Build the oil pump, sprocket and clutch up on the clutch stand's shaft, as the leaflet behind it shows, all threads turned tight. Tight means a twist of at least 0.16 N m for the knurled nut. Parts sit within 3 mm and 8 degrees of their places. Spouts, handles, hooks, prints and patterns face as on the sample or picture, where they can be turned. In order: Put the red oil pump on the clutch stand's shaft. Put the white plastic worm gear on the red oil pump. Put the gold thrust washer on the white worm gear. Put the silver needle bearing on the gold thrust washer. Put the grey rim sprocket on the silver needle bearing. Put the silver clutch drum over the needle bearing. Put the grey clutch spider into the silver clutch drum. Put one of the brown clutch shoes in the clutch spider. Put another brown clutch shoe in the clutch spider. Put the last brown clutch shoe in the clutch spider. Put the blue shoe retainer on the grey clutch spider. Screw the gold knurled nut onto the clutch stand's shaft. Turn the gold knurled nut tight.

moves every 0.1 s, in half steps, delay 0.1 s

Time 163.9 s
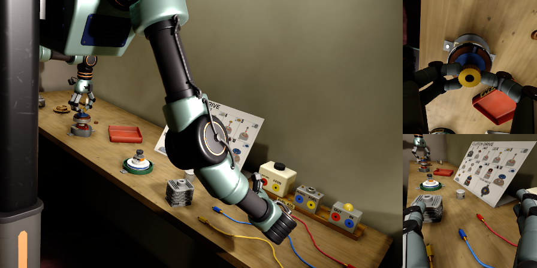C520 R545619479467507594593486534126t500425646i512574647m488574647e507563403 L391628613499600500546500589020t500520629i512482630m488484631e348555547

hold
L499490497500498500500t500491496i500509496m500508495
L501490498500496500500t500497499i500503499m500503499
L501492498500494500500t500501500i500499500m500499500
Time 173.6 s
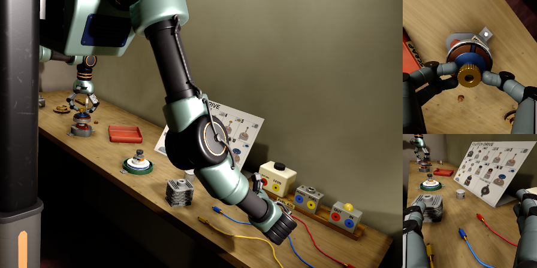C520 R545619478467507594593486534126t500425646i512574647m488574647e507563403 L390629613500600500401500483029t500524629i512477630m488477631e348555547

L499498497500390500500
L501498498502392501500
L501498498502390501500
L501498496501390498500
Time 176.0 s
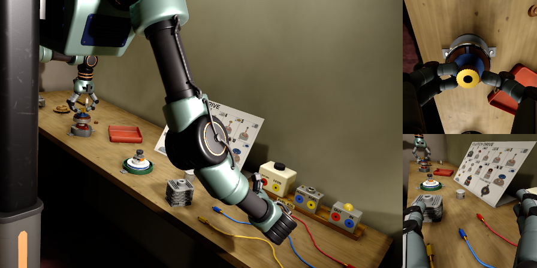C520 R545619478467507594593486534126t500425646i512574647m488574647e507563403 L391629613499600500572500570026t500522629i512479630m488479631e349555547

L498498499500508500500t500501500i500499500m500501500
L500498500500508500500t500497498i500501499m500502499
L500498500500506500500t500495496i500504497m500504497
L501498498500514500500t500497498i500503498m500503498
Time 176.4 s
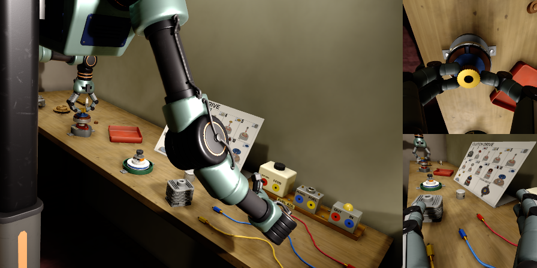C520 R545619478467507594593486534126t500425646i512574647m488574647e507563403 L391629613500600500575500566024t500521629i512480631m488480631e349555547

L499498497500548500500t500497498m500504498
L499498497500584500500i500503499
L499498497500604500500t500496499i500504499m500505499
L499498497500608500500
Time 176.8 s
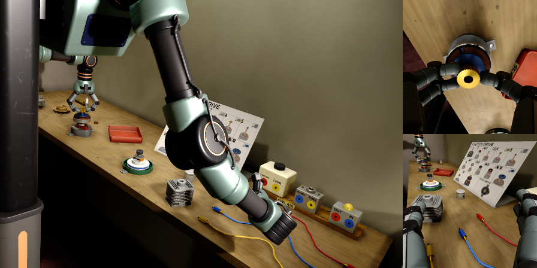C520 R545619478467507594593486534126t500425646i512574647m488574647e507563403 L391629613500600500596500529022t500520629i512481630m488481630e349555547

L499498497500608500500
L498498499500606500500t500495498m500505498
L498498499500606500500
L498498499500608500500
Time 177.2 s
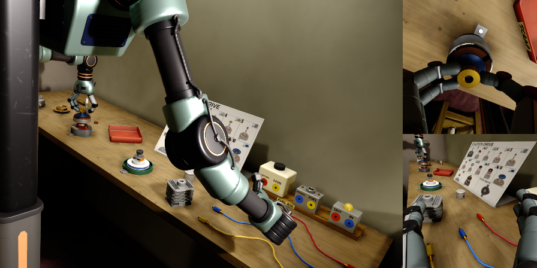C520 R545619478467507594593486534126t500425646i512574647m488574647e507563403 L391629613500600500588500453022t500520629i512481630m488481631e349555547

L498498499500608500500t500494498i500504499
L498498499500608500500t500493497i500505498m500506497
L498498499500606500500
L498498499500606500500
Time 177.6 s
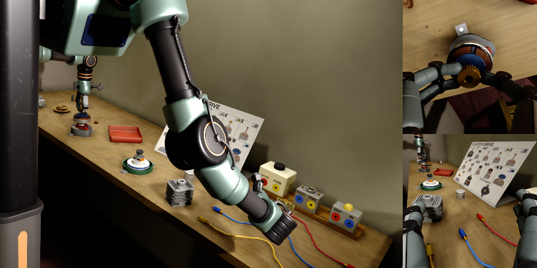C520 R545619478467507594593486534126t500425646i512574647m488574647e508563403 L391629613500600500529500404021t500520629i512482630m488481631e349555547

L497498501500608500500
L497498501500610500500
L499498502500610500500
L499498502500606500500
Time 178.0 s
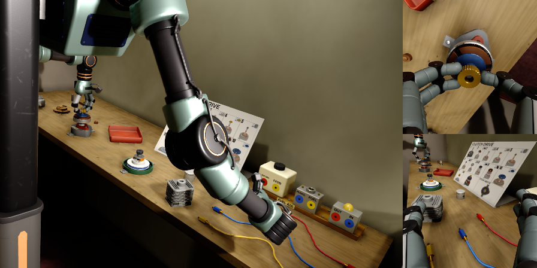C520 R545619478467507594593486534126t500425646i512574647m488574647e508563403 L390629613500600500453500412021t500520629i512482630m488482630e348555547

L499498502500608500500
L499498502500608500500
L499498502500608500500
L499498502500610500500
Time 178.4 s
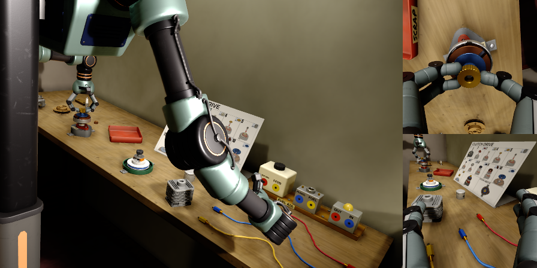C520 R545619478467507594593486534126t500425646i512574647m488574647e508563403 L390629613500600500405500470021t500520629i512482630m488482630e348555547

L499498502500608500500
L500498500500610500500
L500498500500606500500
L500498500500608500500
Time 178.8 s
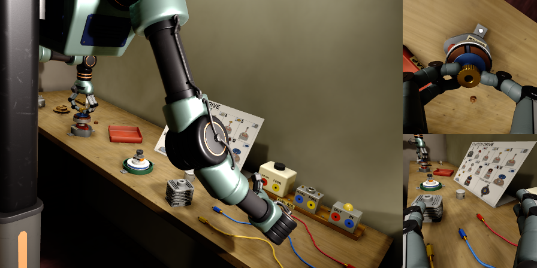C520 R545619478467507594593486534126t500425646i512574647m488574647e508563403 L390629613500600500411500546021t500520629i512482630m488482630e349555547

L500498500500608500500
L502498501500608500500
L502498501500608500500
L500498500500610500500
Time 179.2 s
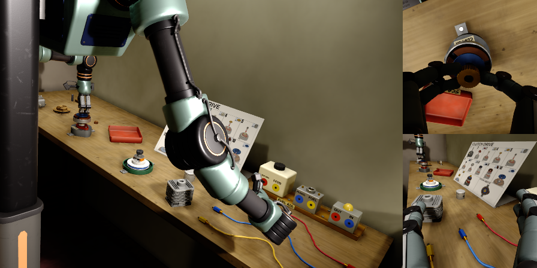C520 R545619478467507594593486534126t500425646i512574647m488574647e507563403 L390629613500600500470500595021t500520629i512482630m488482630e349555547

L500498500500606500500
L501498498500600500500
L501498498502566501500
L500498500500524500500
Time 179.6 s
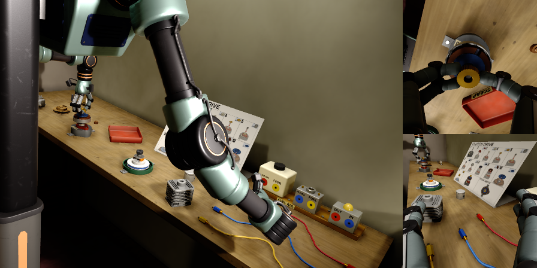C520 R545619478467507594593486534126t500425646i512574647m488574647e508563403 L391629613500600500541500591021t500520629i512482630m488481630e349555547

L500498500500504500500
hold
Lt500495497i500504498m500505498
L500498500500496500500t500498499i500502499m500502499
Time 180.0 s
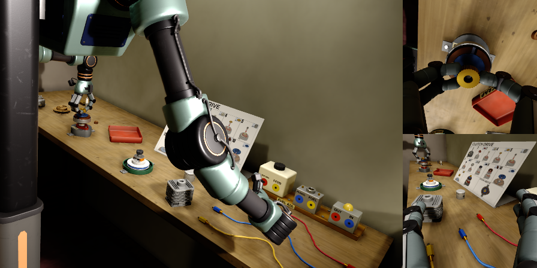C520 R545619478467507594593486534126t500425646i512574647m488574647e508563403 L391629613500600500546500589021t500519629i512481630m488481630e349555547

L498498499500494500500t500501500i500499500m500499500
L499498497500494500500t500502500i500498500m500498500
L499498497500486500500t500503500i500497500m500497500
L499498497500452500500
